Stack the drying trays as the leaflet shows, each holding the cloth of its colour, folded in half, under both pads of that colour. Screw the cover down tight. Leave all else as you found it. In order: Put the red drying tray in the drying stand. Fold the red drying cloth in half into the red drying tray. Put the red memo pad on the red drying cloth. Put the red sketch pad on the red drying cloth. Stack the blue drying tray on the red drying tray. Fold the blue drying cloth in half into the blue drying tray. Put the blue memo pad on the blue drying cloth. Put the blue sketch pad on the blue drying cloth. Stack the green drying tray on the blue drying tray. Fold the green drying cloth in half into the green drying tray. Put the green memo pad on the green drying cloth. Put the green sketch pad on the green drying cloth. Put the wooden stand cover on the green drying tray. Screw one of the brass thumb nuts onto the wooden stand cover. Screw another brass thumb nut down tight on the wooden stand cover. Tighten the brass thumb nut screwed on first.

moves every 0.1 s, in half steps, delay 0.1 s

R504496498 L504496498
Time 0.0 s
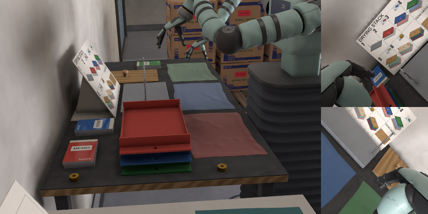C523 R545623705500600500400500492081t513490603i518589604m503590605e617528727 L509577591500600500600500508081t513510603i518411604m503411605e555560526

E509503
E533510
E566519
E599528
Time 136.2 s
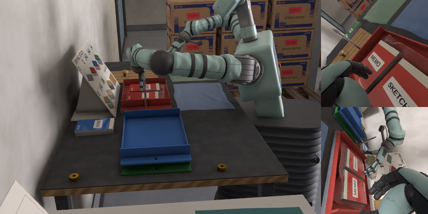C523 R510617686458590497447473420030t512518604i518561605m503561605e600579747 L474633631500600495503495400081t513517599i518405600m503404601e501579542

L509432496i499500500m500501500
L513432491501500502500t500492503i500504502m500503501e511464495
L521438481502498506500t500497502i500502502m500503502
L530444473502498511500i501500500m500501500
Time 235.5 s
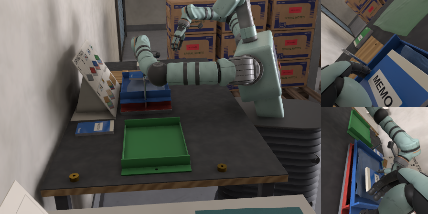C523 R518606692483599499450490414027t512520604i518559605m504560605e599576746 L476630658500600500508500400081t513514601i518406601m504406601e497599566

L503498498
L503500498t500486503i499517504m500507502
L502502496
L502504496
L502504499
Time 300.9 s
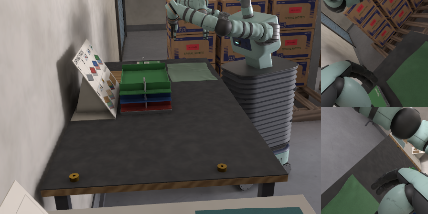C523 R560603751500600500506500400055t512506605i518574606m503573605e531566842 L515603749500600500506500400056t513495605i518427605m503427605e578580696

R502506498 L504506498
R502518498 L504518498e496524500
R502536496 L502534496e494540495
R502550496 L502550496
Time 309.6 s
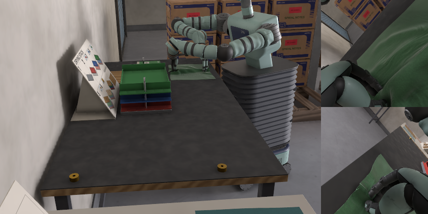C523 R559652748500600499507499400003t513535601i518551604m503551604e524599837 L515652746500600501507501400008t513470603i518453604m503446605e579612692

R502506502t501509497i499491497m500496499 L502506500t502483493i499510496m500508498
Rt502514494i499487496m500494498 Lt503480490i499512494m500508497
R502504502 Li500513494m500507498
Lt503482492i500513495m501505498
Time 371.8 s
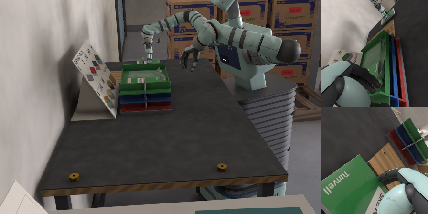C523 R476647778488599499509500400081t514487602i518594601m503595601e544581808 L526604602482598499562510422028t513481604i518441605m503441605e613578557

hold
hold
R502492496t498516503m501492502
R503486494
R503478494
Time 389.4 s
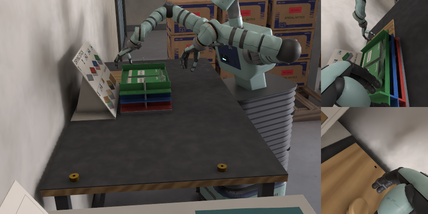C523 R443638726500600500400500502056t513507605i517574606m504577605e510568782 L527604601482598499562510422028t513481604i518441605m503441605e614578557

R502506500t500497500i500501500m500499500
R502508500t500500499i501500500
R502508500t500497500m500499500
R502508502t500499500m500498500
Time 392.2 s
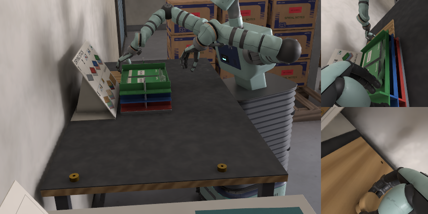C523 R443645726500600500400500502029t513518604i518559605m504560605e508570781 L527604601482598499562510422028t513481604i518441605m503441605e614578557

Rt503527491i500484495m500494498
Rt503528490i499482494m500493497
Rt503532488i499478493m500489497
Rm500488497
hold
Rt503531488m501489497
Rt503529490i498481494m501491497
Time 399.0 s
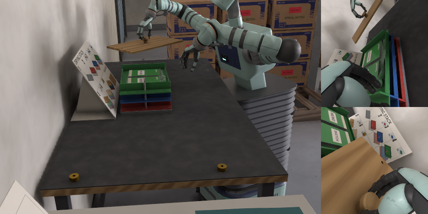C523 R476598725500600500426500433028t513519604i519559605m504560605e531573801 L526604602482598499562510422028t513481604i518441605m503441605e614578557

R507492475500482500500
R507492475500482500500
R507492473500482500500
R507492473498482502500
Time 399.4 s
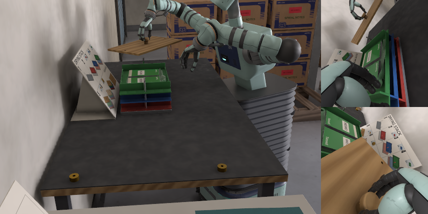C523 R476597719500600501436501423028t513519604i519559605m504560605e528570798 L526604602482598499562510422028t513481604i518441605m503441605e614578557

R507492475498480502500
R507494475500480500500
R507494475500482500500
R507492473500482500500
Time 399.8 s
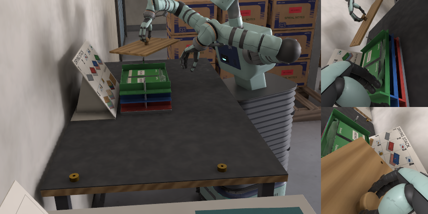C523 R477597713500600500448500414028t513519604i519559605m504560605e525568795 L526604601482598499562510422028t513481604i518441605m503441605e614578557

R507492473500482500500
R507494473500482500500e484480480
R506494468500482500500e483478476
R504492464500482502500e479478471
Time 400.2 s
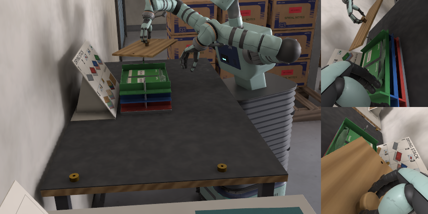C523 R478597707500600500461500408028t513519604i519559605m504560605e522564791 L526604602482598499562510422028t513481604i518441605m503441605e614577557

R502494462500482500500
R501494458500482500500
R497496453498484500500
R498494451498484500500
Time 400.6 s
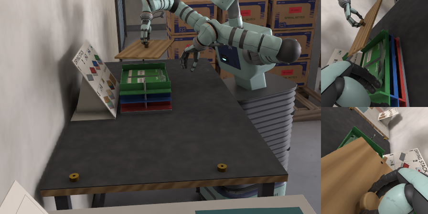C523 R478598697500600500474500403028t513519604i519559605m504560605e516560784 L526604601482598499562510422028t513481604i518441605m503441605e614578557

R496494451500484502500
R496494449500484502500
R498496449500484500500
R498496449500484500500
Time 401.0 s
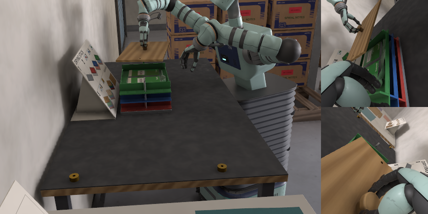C523 R476598686500600501486501401028t513519604i519559605m504560605e510558774 L526604601482598499562510422028t513481604i518441605m503441605e614578557

R498496451498486502500e476490451
R497496453498488502500e479492453
R499498458500490500500e479496453
R501500462500492500500e482500462
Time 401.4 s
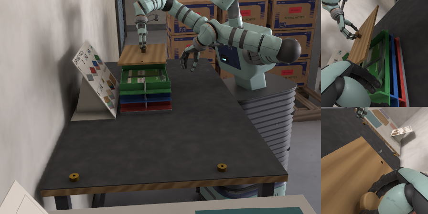C523 R475599675500600501496501400028t513519604i519559605m504560605e505556764 L527604601482598499562510422028t513481604i518441605m503441605e614578557

R500498468e486500466
R501498474498498502500e487500470
R502500480
R502498486
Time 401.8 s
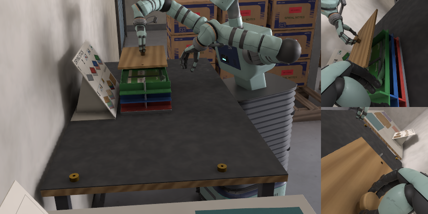C523 R475600668500600500499500400028t513519604i519559605m504560605e503556758 L526604601482598499562510422028t513481604i518441605m503441605e614577557

R503498492500500500500
R503494494
hold
hold
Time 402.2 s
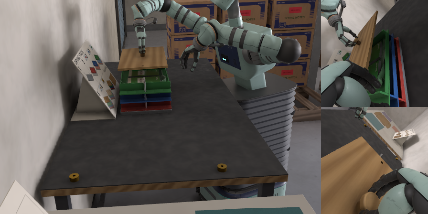C523 R474600667500600500499500400028t513519604i519559605m504560605e503556757 L526604601482598499562510422028t513481604i518441605m503441605e614577557

R504494502
hold
hold
hold
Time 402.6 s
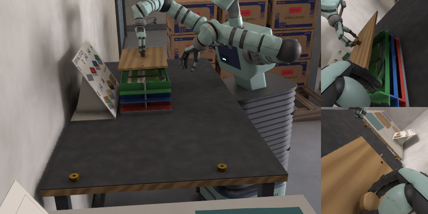C523 R475601667500600500499500400028t513519604i519559605m504560605e503556757 L527604601482598499562510422028t513481604i518441605m503441605e614577557

Rm501491496
R503494504
hold
hold
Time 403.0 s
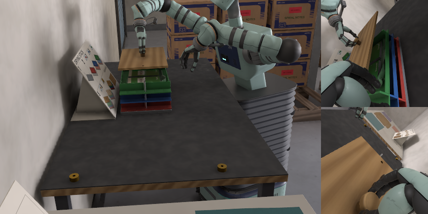C523 R475601667500600500499500400028t513518605i519559605m504559604e503556757 L527604601482598499562510422028t513481604i518441605m503441605e614577557

Rt502524493i498484496
hold
R502492498
R502492496
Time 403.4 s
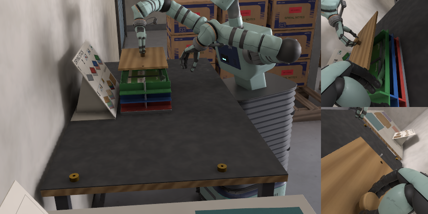C523 R475601667500600500499500400028t513518605i517559606m504559604e503556757 L527604601482598499562510422028t513481604i518441605m503441605e614577557

R505494491
R506494485t502523493i499486495m500492497
R505494478
R505494474
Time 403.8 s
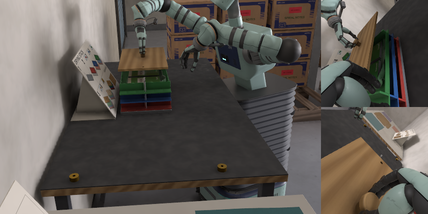C523 R475601663500600500499500400028t513518605i517558605m504559604e502556754 L527604601482598499562510422028t513481604i518441605m503441605e614577557

R506496470
R506496470t503525492
R506494470e490508469
R506494470i500484495m500491497e490510469
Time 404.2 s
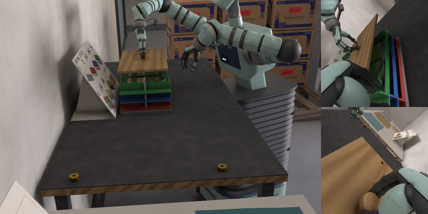C523 R476601656500600500499500400028t513518605i517559605m504559604e500556748 L527604601482598499562510422028t513481604i518441605m503441605e614577557

R506494470t502525492
R508494471
R507494473
R505494476
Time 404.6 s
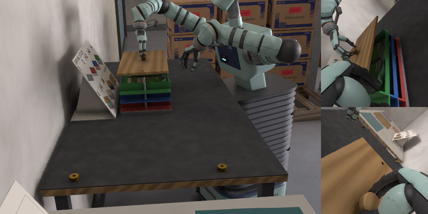C523 R476601649500600500499500400028t513518605i517559605m504559604e499556741 L527604601482598499562510422028t513481604i518441605m503441605e614578557

R504496480
R504498484
R503498490
R503496494
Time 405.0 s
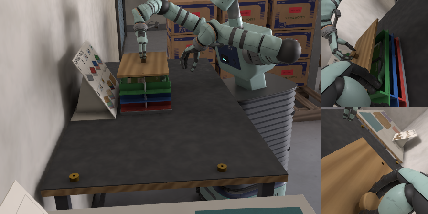C523 R477602645500600500499500400028t513518605i517559605m504559604e499557738 L527604601482598499562510422028t513481604i518441605m503441605e614578557

R504498497
R504498498
R502496500
R502494500t501524492
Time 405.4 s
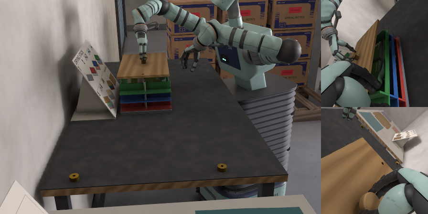C523 R477603644500600500499500400028t513518605i517559605m504559604e499557737 L527604601482598499562510422028t513481604i518441605m503441605e614578557

hold
R504494502
hold
hold
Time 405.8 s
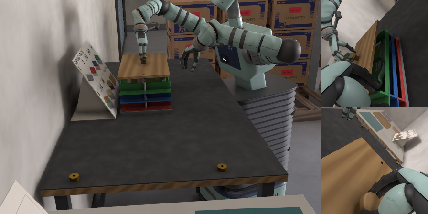C523 R477603644500600500499500400028t512518604i517559605m504559604e499557736 L527604601482598499562510422028t513481604i518441605m503441605e614578557

Rt502525492m501491497
hold
hold
hold
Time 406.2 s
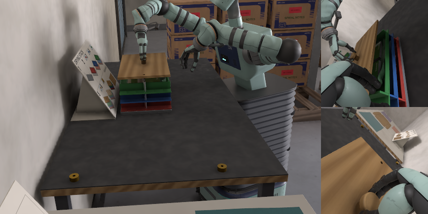C523 R477603644500600500499500400028t512518604i517559605m504559604e499557736 L527604601482598499562510422028t513481604i518441605m503441605e614578557

R502494502500500502500
hold
R504494502500498502500
hold
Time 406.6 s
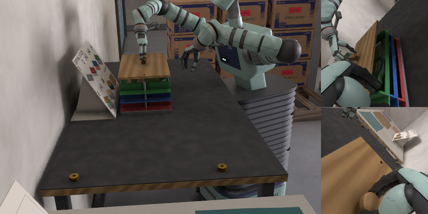C523 R477603644499600500499500400028t512518604i517559605m504559604e499557736 L527604601482598499562510422028t513481604i518441605m503441605e614578557

R502494504500500502500
R502494504500500502500
hold
hold
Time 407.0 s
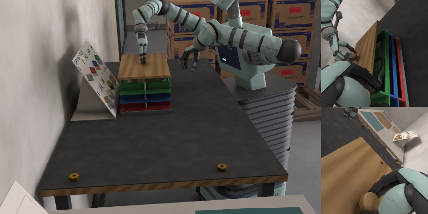C523 R477603644498600500499500400028t512518604i517559605m504559604e499557737 L527604601482598499562510422028t513481604i518441605m503441605e614578557

R502494502500498502500
hold
hold
hold
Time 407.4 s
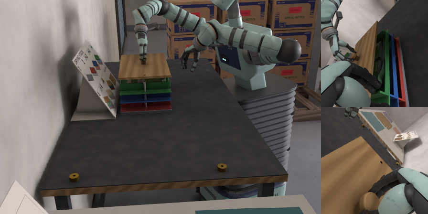C523 R477604644497600500500500400028t512518604i517559605m504559604e499557736 L527604601482598499562510422028t513481604i518441605m503441605e614578557

hold
hold
hold
R503492504500502500500
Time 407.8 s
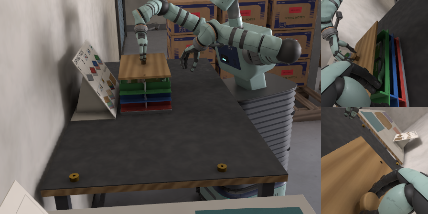C523 R477604644497600500500500400028t512518604i517559605m504559604e499557736 L527604601482598499562510422028t513481604i518441605m503441605e614578557

hold
hold
hold
hold
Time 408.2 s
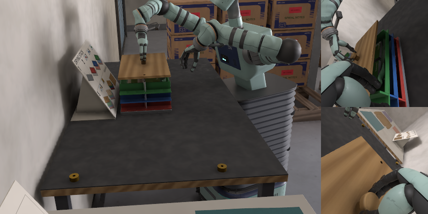C523 R477603644497600500499500400028t512518604i517559605m504559604e499557737 L527604601482598499562510422028t513481604i518441605m503441605e614578557

hold
hold
hold
hold
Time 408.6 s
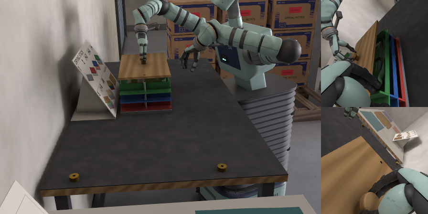C523 R477603644497600500499500400028t512518604i517559605m504559604e499557737 L527604601482598499562510422028t513481604i518441605m503441605e614578557

hold
R502494502
hold
R504496502
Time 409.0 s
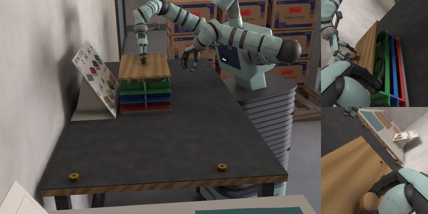C523 R477604644498600500499500400028t512518604i517559605m504559604e499557737 L527604601482598499562510422028t513481604i518441605m503441605e614578557

R504496502
R502496502
R502496502
R504496502
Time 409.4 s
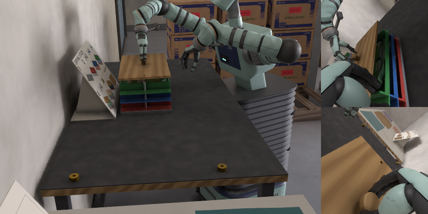C523 R477604644498600500499500400028t512518604i517559605m504559604e499557736 L527604601482598499562510422028t513481604i518441605m503441605e614578557

R504496502
R502496504
R502498504
hold
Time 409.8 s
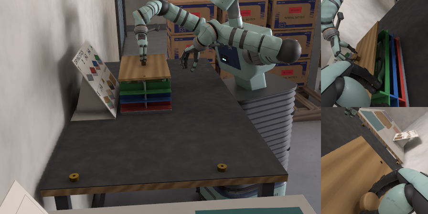C523 R477605644498600500499500400028t512518604i517559605m504559604e498558737 L527604601482598499562510422028t513481604i518441605m503441605e614578557

R504496502
R504496502
R502498502
R502498502
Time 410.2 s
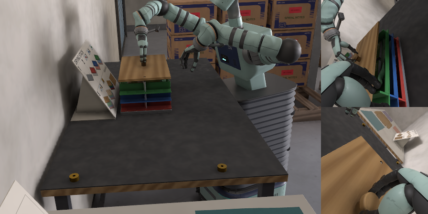C523 R477606644497600500499500400028t512518604i517559605m504559604e498558737 L527604601482598499562510422028t513481604i518441605m503441605e614578557

hold
R504496502
R504498502
hold
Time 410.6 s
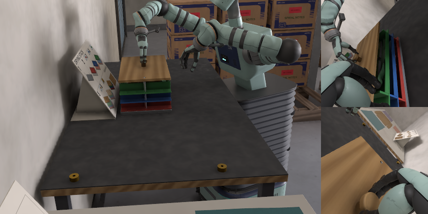C523 R477607644497600500499500400028t512518604i517559605m504559604e498558737 L527604601482598499562510422028t513481604i518441605m503441605e614578557

R502494504
R502494504
hold
hold
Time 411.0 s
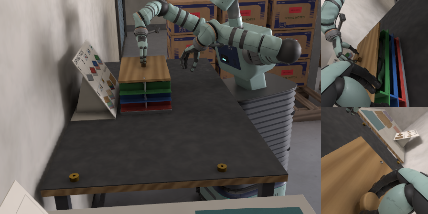C523 R477607644497600500499500400028t512518604i517559605m504559604e498559737 L527604601482598499562510422028t513481604i518441605m503441605e614578557

Rt503524493i499485496
R502494502
R502496502
R504500502
